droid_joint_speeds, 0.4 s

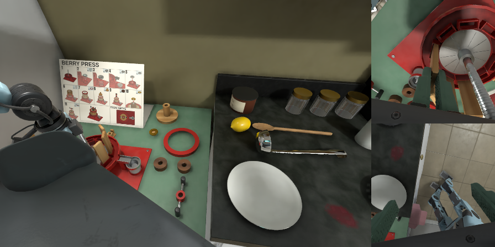R joints 130 57 -75 114 -60 115 -74, 349 -276 1260, 0 0 -100, -64 -76 -1, 110. L joints 41 123 -61 131 -79 39 -18, 237 499 973, 15 -9 -98, 49 87 0, 9. Torso joints 486. Base. Head 33 43. Camera 124 45 1414, 61 40 -68, 54 -84 0

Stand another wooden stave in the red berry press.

[0.00, 0.01, 0.00, 0.00, 0.00, 0.00, 0.00, 0.00, 0.03, 0.03, -0.01, 0.02, 0.03, 0.00, -0.02, 0.78, 0.000, 0.000, 0.000, 0.000, 0.00, 0.00]
